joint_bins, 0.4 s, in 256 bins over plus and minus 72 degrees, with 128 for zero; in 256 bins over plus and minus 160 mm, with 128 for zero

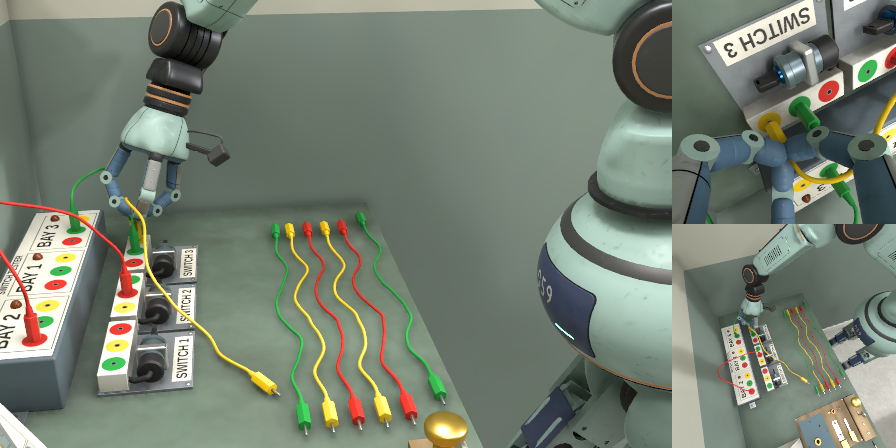R joints 28 46 83 43 41 -98, 579 -208 61, 33 26 -91, 71 57 42, 1, tips 0 -6 131, 8 4 134, -9 4 133. Torso joints 273. Base. Camera 455 749 483, -14 -90 -42, -99 15 0

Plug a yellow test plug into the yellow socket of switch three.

128 130 128 129 127 127 0 128 128 128 128 128 128 128 128 127 128 128 128 128
